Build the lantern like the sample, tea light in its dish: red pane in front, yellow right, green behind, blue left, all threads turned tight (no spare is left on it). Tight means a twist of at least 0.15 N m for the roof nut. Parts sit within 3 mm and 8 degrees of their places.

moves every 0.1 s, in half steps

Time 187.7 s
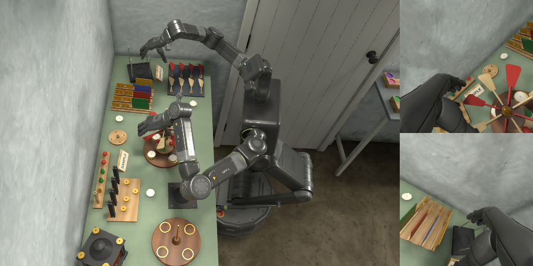C555 R478816579500600500401500515096t515488623i521606624m504606625r487607622l472604602e553809619 L487819469500600500599500485096t515512623i521394624m504394625r487393622l472396602e531803396

R502498499 L502498499
hold
R502500499 L502500499
Re504496500 Le504494498
Re509490500 Le507488496
Re512486501 L503498501e510484497
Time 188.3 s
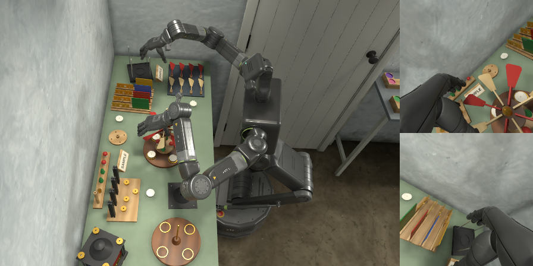C555 R478816579500600500401500515096t515488623i521606624m504606625r487607622l472604602e554808619 L487819469500600500599500485096t515512623i521394624m504394625r487393622l472396602e532802395

R503502501e512486501 Le510486497
Re512484501 Le512482496
Re513482500 Le513478496
Re515478499 Le513476496
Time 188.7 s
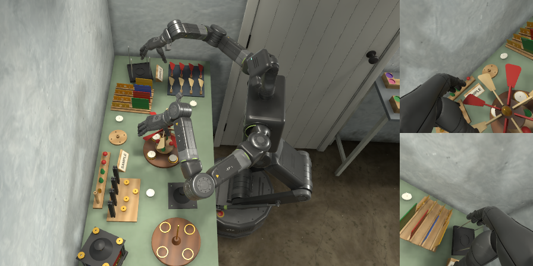C555 R478816579500600500401500515096t515488623i521606624m504606625r487607622l472604602e557804619 L487820469500600500599500485096t515512623i521394624m504394625r487393622l472396602e534798395

Re516476501 Le515474495
Re516476501 Le513476496
Re515476499 Le513474496
Re515474499 Le513472496
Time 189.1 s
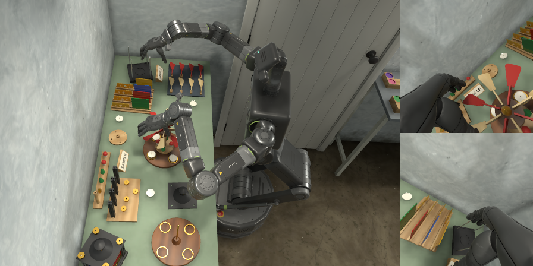C555 R478816579500600500401500515096t515488623i521606624m504606625r487607622l472604602e560799619 L487820469500600500599500485096t515512623i521394624m504394625r487393622l472396602e537793394

Re515474499 Le513472496
Re515474499 Le512472496
Re513472500 Le512472496
Re513474498 Le510474497
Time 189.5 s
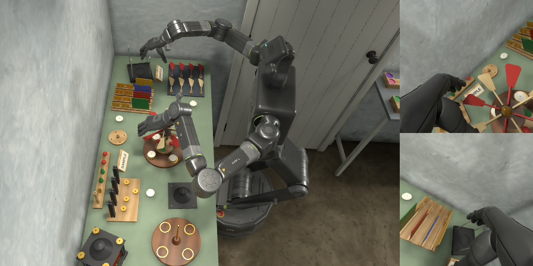C555 R478816579500600500401500515096t515488623i521606624m504606625r487607622l472604602e563794619 L487820469500600500599500485096t515512623i521394624m504394625r487393622l472396602e540787393

Re513474498 Le510472497
R502496499e513472498 Le510470497
Re511472499 Le508470498
Re509476500 L502498499e506474499
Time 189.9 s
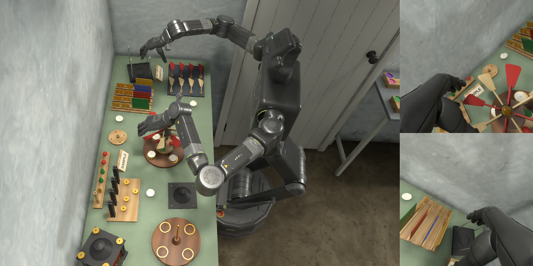C555 R478816579500600500401500515096t515488623i521606624m504606625r487607622l472604602e565788619 L487820469500600500599500485096t515512623i521394624m504394625r487393622l472396602e541781393

Re508478498 Le506476499
Re508480498 Le504478500
Re506482499 L503496501e504480500
Re504488500 Le503488501
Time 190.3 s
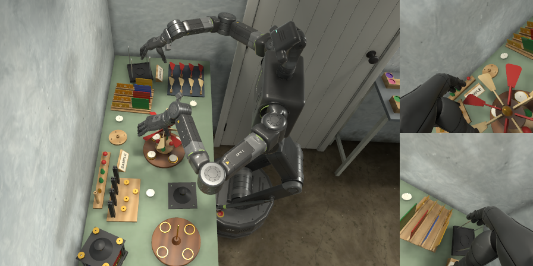C555 R478816579500600500401500515096t515488623i521606624m504606625r487607622l472604602e567784618 L487820469500600500599500485096t515512623i521394624m504394625r487393622l472396602e543776392

R503496501
R503494501e502494499 Le500494500
hold
hold
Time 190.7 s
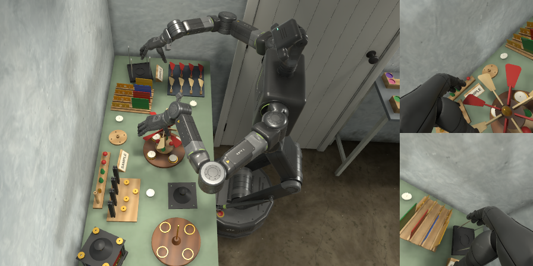C555 R478816579500600500401500515096t515488623i521606624m504606625r487607622l472604602e567782618 L487819469500600500599500485096t515512623i521394624m504394625r487393622l472396602e543775393

hold
hold
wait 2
Ri501500500r500494501l500499500
Ri502500500m501500500r500467498l502482507
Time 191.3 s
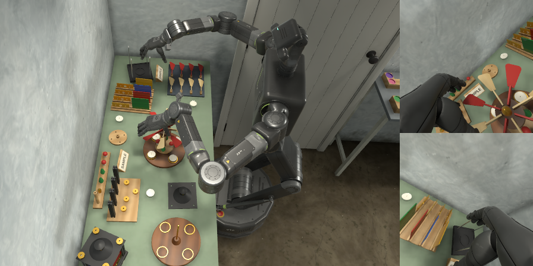C555 R478816579500600500401500515096t515488623i521606624m504606625r487606622l472604602e567782618 L487820469500600500599500485096t515512623i521394624m504394625r487393622l472396602e543775392

Rm502500500r502438474l505451500
Ri502500500m502500500r502444453l507437475
Rr503468451l505456455
Rl503483458
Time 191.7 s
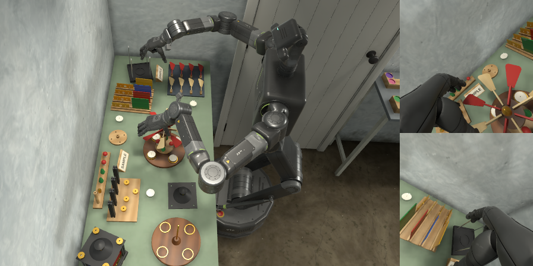C555 R478816579500600500401500515096t515488623i524605624m506606625r490540579l478539582e567782618 L487820469500600500599500485096t515512623i521394624m504394625r487393622l472396602e543775392

Rr500499490l500499479
Rl501500496
R502498499r501500498l501500498
R504498494496500500500
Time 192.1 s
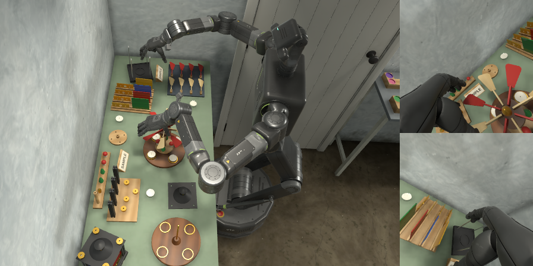C555 R478816579500600500401500515096t515488623i524605624m506606625r490539569l479538561e567782618 L487819469500600500599500485096t515512623i521394624m504394625r487393622l472396602e543775392

R503498483489502501500r500500498l500501498
R503498470482504500500e496498497
R503498456472506498500r500501499e496498497
R504496445463510498500r500501499e496500497
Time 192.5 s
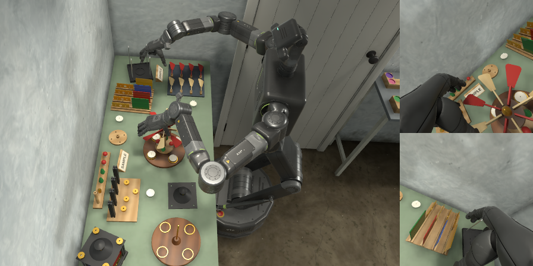C555 R478816571501599485402503518096t515488623i524605624m506606625r490540567l479539560e567782618 L487819469500600500599500485096t515512623i521394624m504394625r487393622l472396602e543775392

R506494432455512496500e496504496
R510488421447514493500e496504496
R511480414438518488500e495504494
R513472406429522484500e495506494
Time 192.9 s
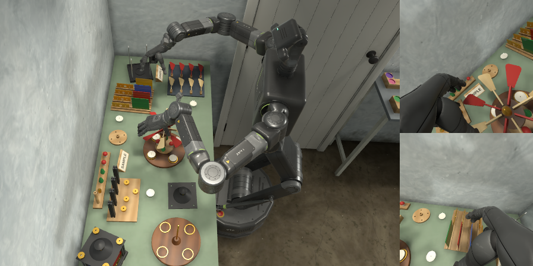C555 R479813554503586449405518525096t515488623i524605624m506606625r490540567l479539560e566783617 L487819469500600500599500485096t515512623i521394624m504394625r487393622l472396602e543775392

R513462402424524478500e495504494
R516452398419526471500e494506492
R515440401412530463500e494506492
R515432410408532454500e494508492
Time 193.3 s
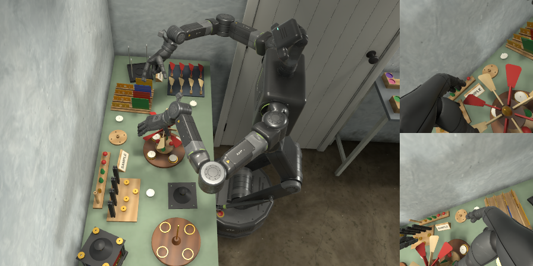C555 R482801532503543410418552522096t515488623i524605624m506606625r490540567l479539560e565784616 L487819469500600500599500485096t515512623i521394624m504394625r487393622l472396602e543775392

R513422418405532445500e494508492
R508416431403532436500e493508490
R503414443403530428500e493508490
R498416456401528418500e493508490
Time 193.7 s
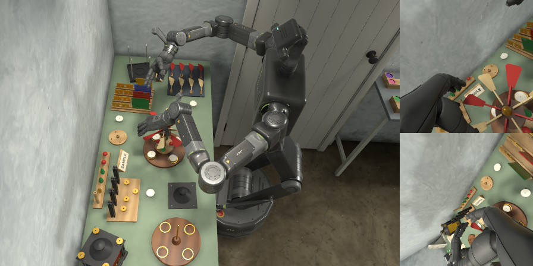C555 R482782518485479403454588488096t515488623i524605624m506606625r490540567l479539560e563785614 L487819469500600500599500485096t515512623i521394624m504394625r487393622l472396602e543775392

R491420469401526409500e493510490
R485428483403522403500e493510490
R479440493403518399500e492510488 L503496501
R475454499403516396500
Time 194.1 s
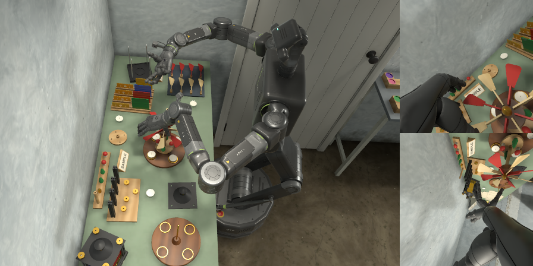C555 R478769515449447432502579438096t515488623i524605624m506606625r490540567l479539560e562787612 L487819469500600500599500485096t515512623i521394624m504394625r487393622l472396602e543775393

R471468505405512391500
R472484507407508390500
R472498507407506390500
R478510504411504393500
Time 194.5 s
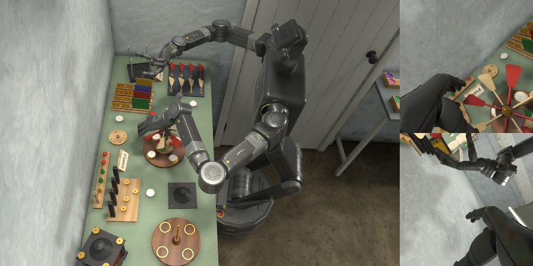C555 R469767518408477469532498405096t515488623i524605624m506606625r490540567l479539560e561789610 L487819469500600500599500485096t515512623i521394624m504394625r487393622l472396602e543775393

R481520503413502394500
R487526497418500398500
R492532493420500402500
R496534491427502407500
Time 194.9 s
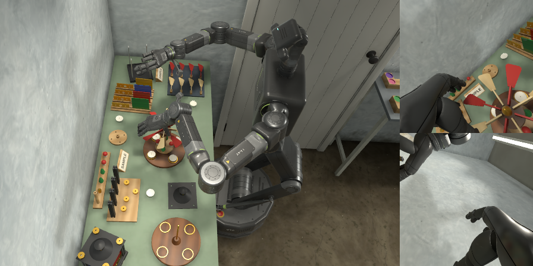C555 R466775517409528468505433426096t515488623i524605624m506606625r490540567l479539560e559790608 L487819469500600500599500485096t515512623i521394624m504394625r487393622l472396602e543775393

R500536491432502413500
R505534488437502418500e496504493
R509534487443504426500e496504493
R512530487451504433500e495500494
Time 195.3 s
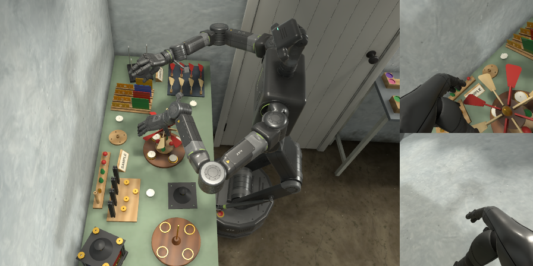C555 R467783514433556451460418460096t515488623i524605624m506606625r490540567l479539560e559791606 L487819469500600500599500485096t515512623i521394624m504394625r487393622l472396602e543775393

R512528487457504441500e497504495
R513522489462504447500
R511518490470504457500
R510516493476502465500
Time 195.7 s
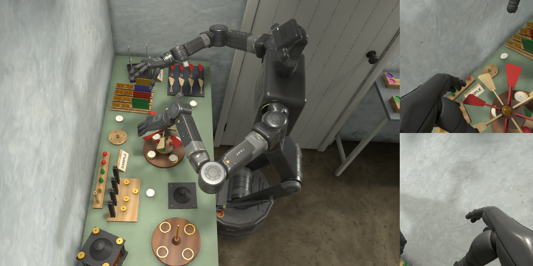C555 R470789511453562438432429481096t515488623i524605624m506606625r490540567l479539560e558792605 L487819469500600500599500485096t515512623i521394624m504394625r487393622l472396602e543775392

R508510494483502475500
R507506496489502483500
hold
R504498500499500498500
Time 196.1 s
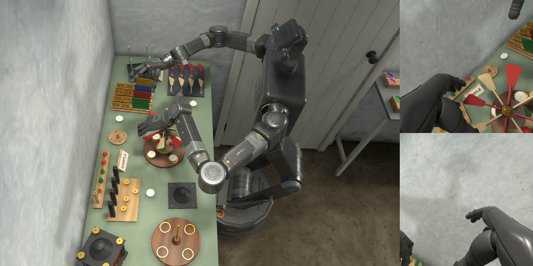C555 R471790510459563434424436486096t515488623i524605624m506606625r490540567l479539560e558793605 L487819469500600500599500485096t515512623i521394624m504394625r487393622l472396602e543775392

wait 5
R504496503
hold
R504496503
hold
hold
hold
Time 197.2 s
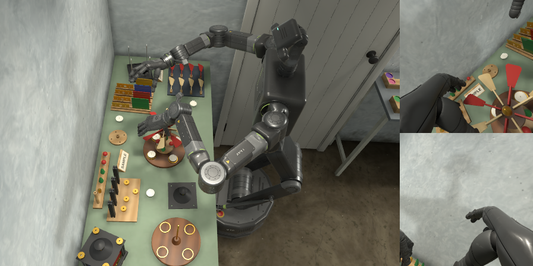C555 R471790510459563434425436486096t515488623i524605624m506606625r490540567l479539560e558793605 L487819469500600500599500485096t515512623i521394624m504394625r487393622l472396602e543775392

R505508506505498497500t500505501i500491501m500494500e498480510
R508520512511496495500t500511501i500486501m500489500e500464518
R512534519520494490500t500511501i500486500m500488500e500450522
R513544522526492489500t500513500i500489500m500488500e500440522
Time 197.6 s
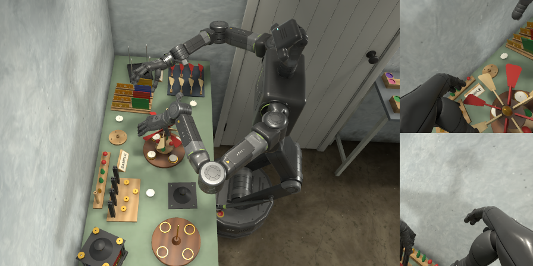C555 R472794512463569438423440479082t515497624i524592625m506596625r490540567l479539560e558787608 L487819469500600500599500485096t515512623i521394624m504394625r487393622l472396602e543775392

R517554525531490487500t500512500i500488500m500488500e498434519
R517560530533488486500t500513500i500494500m500488500
R517562530535488485500t500506500i500495500m500495500
R515564530535488485500t500504500i500498500m500495500
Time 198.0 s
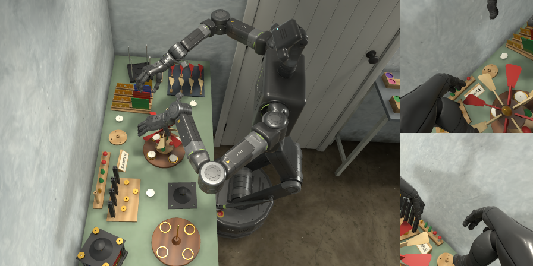C555 R476807518474584453420454462057t515511624i524582625m506583625r490540567l479539560e558775611 L487819469500600500599500485096t515512623i521394624m504394625r487393622l472396602e543775392

R517564530537488484500t500503500i500497500m500498500r500500499
R518562527535490485500t501514499i499492500m500493499r500500497l500500498
R517560525535490485500t500501500i500499500m500499500r500500499l500500499
R517560521535488485500i500502500
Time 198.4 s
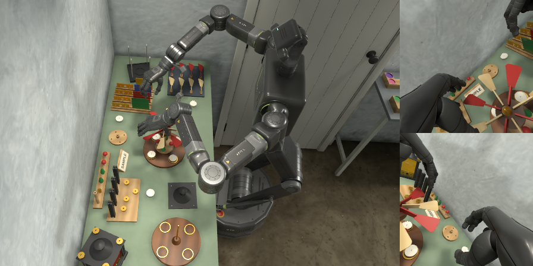C555 R479821525487596473419474447043t516519624i523576625m506578625r490540565l479539559e556769609 L487819469500600500599500485096t515512623i521394624m504394625r487393622l472396602e543775392

R513558518535488485500r500500501l500500501e479482472
R513556513533490486500i500502500e478486469
R513564513528492488500
R515580513520494490500
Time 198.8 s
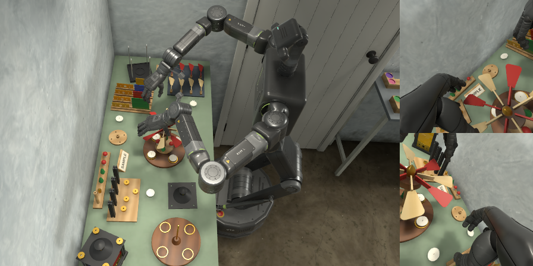C555 R482833528498600495422495437052t515513624i524580625m506580625r490540566l478539559e552767603 L487819469500600500599500485096t515512623i521394624m504394625r487393622l472396602e543775393

R513594504511496495500
R513604494
R510602488e490554476
R508592489e493550477
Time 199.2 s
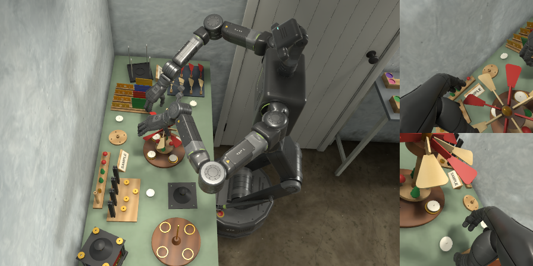C555 R484854528501600500424501436052t515513624i524580625m506580625r490540566l478539560e550777599 L487819469500600500599500485096t515512623i521394624m504394625r487393622l472396602e543775392

R504568494e495538480
R504548498
R502524499
R503508501
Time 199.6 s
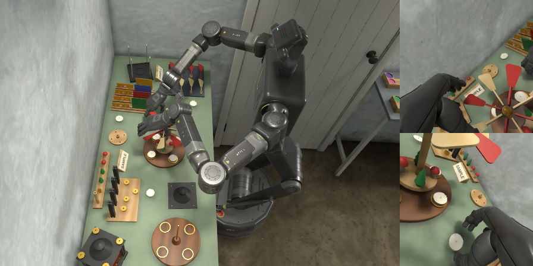C555 R484865527500600500423500436052t515513624i524580625m506580625r490540566l478539560e549783596 L487819469500600500599500485096t515512623i521394624m504394625r487393622l472396602e543775392

L503498501
hold
hold
R503510501
R503522501
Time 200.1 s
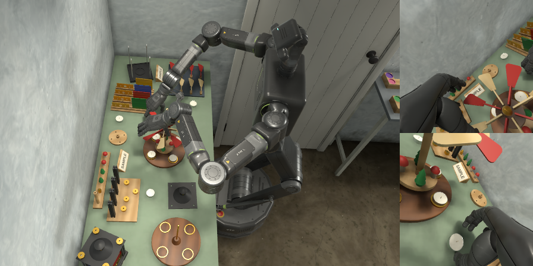C555 R484866527500600500423500436052t515513624i524580625m506580625r490540566l478539560e550784596 L487819469500600500599500485096t515512623i521394624m504394625r487393622l472396602e543775392

R503528501
R503526501t500503500i500497500m500497500
R503524501t500506500i500495500m500495500
R503522501i500495500m500495500
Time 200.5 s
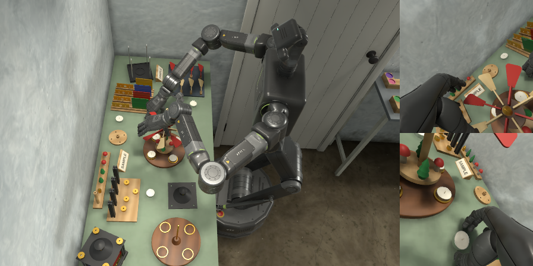C555 R484872527500600500423500436048t515515624i524578625m506578625r490540566l478539560e550788595 L487819469500600500599500485096t515512623i521394624m504394625r487393622l472396602e543775392

R503512501t500505500i500495500m500495500
Rt500504500i500495500m500495500
Rt500504500i500495500m500495500
Rt500504500i500495500m500495500
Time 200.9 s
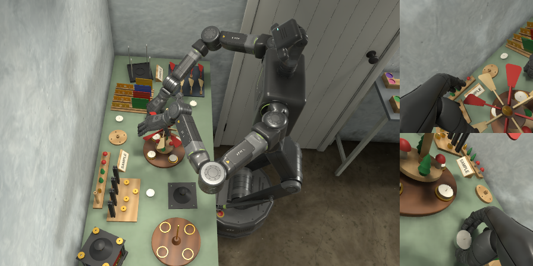C555 R484874527500600500423500436036t515521624i524572625m506572625r490540566l478539560e550789594 L487819469500600500599500485096t515512623i521394624m504394625r487393622l472396602e543775392

Rt500504500i500495500m500495500
Rt500501500i500499500m500499500
Rt500505499i500498499m500498499r500500499l501500499
Rt500508498i500498499r500500497l501500497
hold
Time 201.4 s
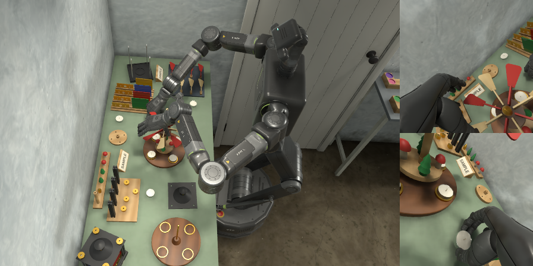C555 R484874527500600500423500436033t515522624i524570625m506570625r490540565l479539558e550789594 L487819469500600500599500485096t515512623i521394624m504394625r487393622l472396602e543775392

Rt501508499i499496500m500496499r500500497
Ri499495499r500500497l500500498
R500490500m500495499l500500498
R500478500r500500497l500501498
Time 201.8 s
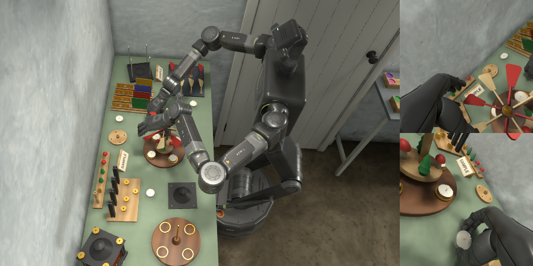C555 R484873527500600500423500436032t515522625i524569625m506570625r490540561l479539555e550789594 L487819469500600500599500485096t515512623i521394624m504394625r487393622l472396602e543775392

R507462505500502500500l500501498
R520452513500504500500
R540454527500512500500r500501499l500501498
R567470545500524500500
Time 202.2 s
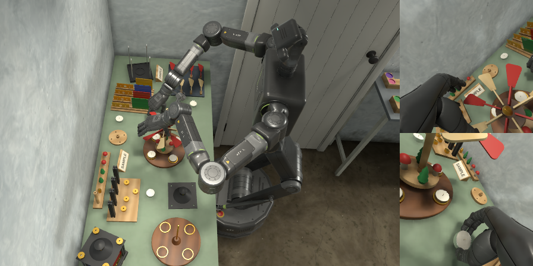C555 R488865529500600500421500438032t515522625i524569625m506569625r490540559l478541553e552784600 L487819469500600500599500485096t515512623i521394624m504394625r487393622l472396602e543775392

R581488555500532500500
R580496554500532500500r499501499e556514564
R563506540500524500500
R539516525500514500500
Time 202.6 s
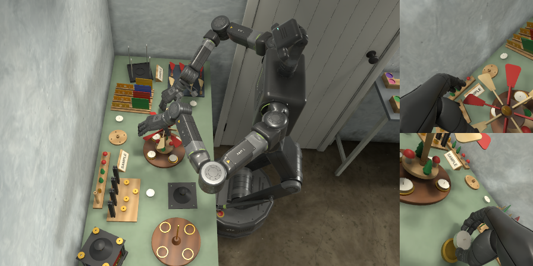C555 R503864540500600500410500456032t515522625i524569625m506569625r490541558l478541552e563787613 L487819469500600500599500485096t515512623i521394624m504394625r487393622l472396602e543775392

R520520513
hold
hold
hold
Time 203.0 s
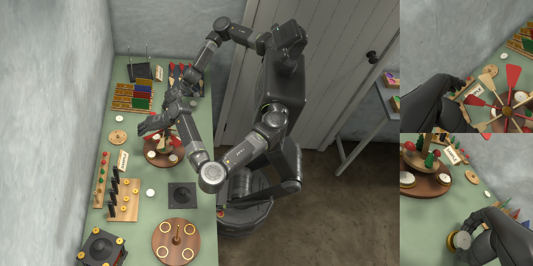C555 R505867541500600500409500458032t515522625i524569625m506569625r490541558l478541552e565789615 L487819469500600500599500485096t515512623i521394624m504394625r487393622l472396602e543775393

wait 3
R502500499
hold
hold
R500498500
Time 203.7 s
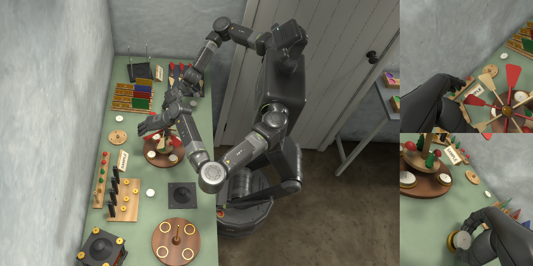C555 R505867541500600500409500458032t515522625i524569625m506569625r490541558l478541552e565789614 L487819469500600500599500485096t515512623i521394624m504394625r487393622l472396602e543775392

hold
hold
R502500499
R502504499
R502508499
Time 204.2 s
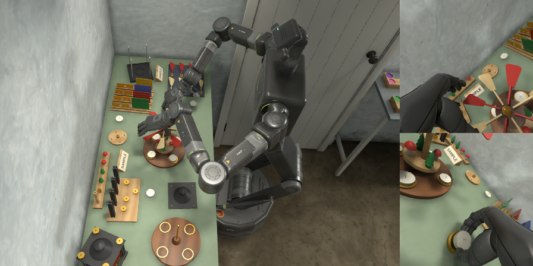C555 R505868541500600500409500458032t515522625i524569625m506569625r490541558l478541552e565789614 L487819469500600500599500485096t515512623i521394624m504394625r487393622l472396602e543775392

R500510500
R500510500
R500508500
R500506500
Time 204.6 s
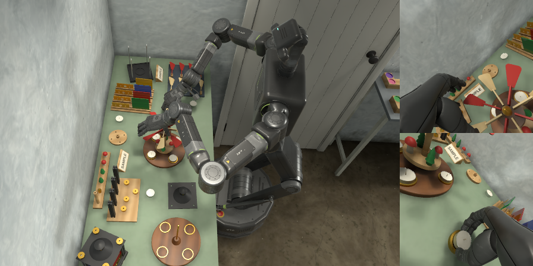C555 R504870541500600500409500458032t515522625i524569625m506569625r490541558l478541552e565791613 L487819469500600500599500485096t515512623i521394624m504394625r487393622l472396602e543775392

R503504501
R503506501
R503506501
R502504499
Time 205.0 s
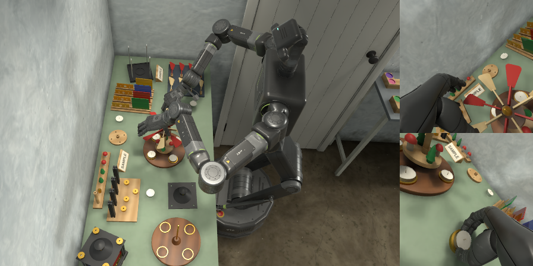C555 R504871541500600500409500458032t515522625i524569625m506569625r490541558l478541552e565792613 L487819469500600500599500485096t515512623i521394624m504394625r487393622l472396602e543775392

R503498501
hold
hold
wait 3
R500498500500502500500t500507499i500498500m500497499r500501499
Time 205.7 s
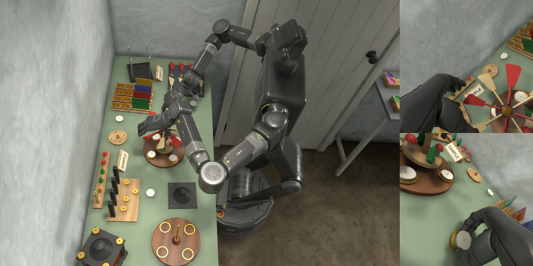C555 R504871541500600500409500458032t515522625i524569625m506569625r490541558l478541552e565792613 L487819469500600500599500485096t515512623i521394624m504394625r487393622l472396602e543775392

R500498500500504500500t500503500i500499500m500499500r500501500
Rt500499500i500501500m500501500r500499500
Rt500499500r500499500
R503498501t500498500i500502500m500502500
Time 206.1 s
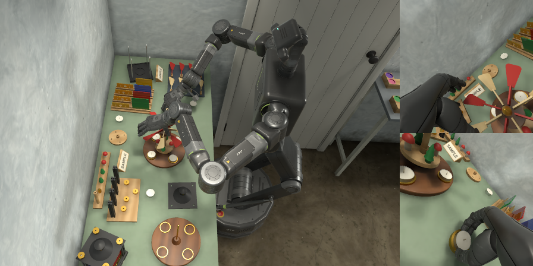C555 R504871541500600500409500459035t515520625i524570625m506570625r490541558l478541552e565792613 L487819469500600500599500485096t515512623i521394624m504394625r487393622l472396602e543775392

Rt500498500i500503500m500503500
Rt500495500i500505500m500507500r500500501l500500501
R502496499t500496500i500505500m500508500r500500502l500499504
R502484499500498500500i500504500m500507500r500501504l500499503
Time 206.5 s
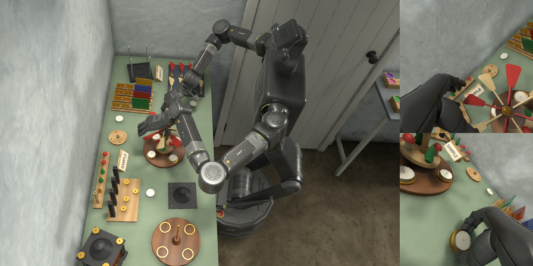C555 R504871541500600500409500459044t515516625i524575625m506576625r490541559l478541553e565792613 L487819469500600500599500485096t515512623i521394624m504394625r487393622l472396602e543775392

R502468499500496500500t500500499m500502500r500500504l500500503
R501454502t500495500i500506500m500504500r500500504l500500502
R502454504t500493500i500508500m500506500r500500502
R502476504r500500502l500500502
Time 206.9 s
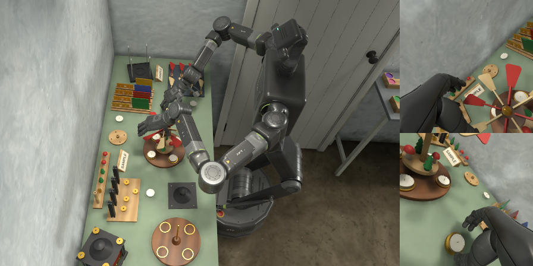C555 R504864541500600500409500458054t515512625i524581625m506582625r490541563l478540557e565788615 L487819469500600500599500485096t515512623i521394624m504394625r487393622l472396602e543775392

R501504502r500500502
R503514501l501500501
hold
Rr500499501l501499501
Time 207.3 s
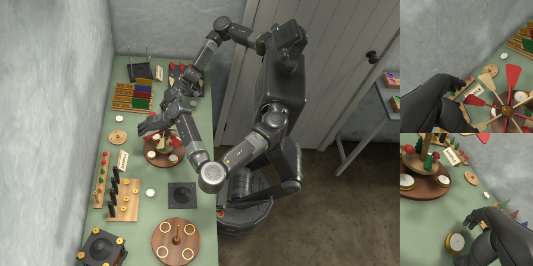C555 R504865541500600500409500458061t515509625i524584625m506585625r490541565l478540558e565788615 L487819469500600500599500485096t515512623i521394624m504394625r487393622l472396602e543775392

hold
hold
R500512500498500501500
R500526500
R502532499
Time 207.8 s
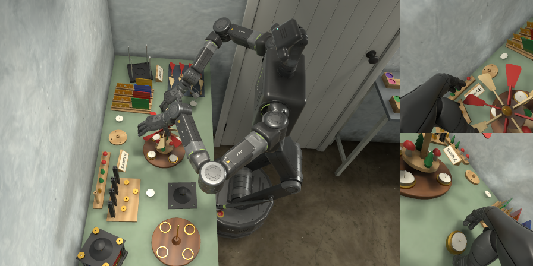C555 R504869541500600500409500458061t515509625i524584625m506585625r490540566l479539559e565790614 L487819469500600500599500485096t515512623i521394624m504394625r487393622l472396602e543775392

R502526499t500502500i500497500m500497500
R503524501t500504500i500495500m500495500
R503522501i500495500
R503514501t500504500i500495500m500495500e496502496
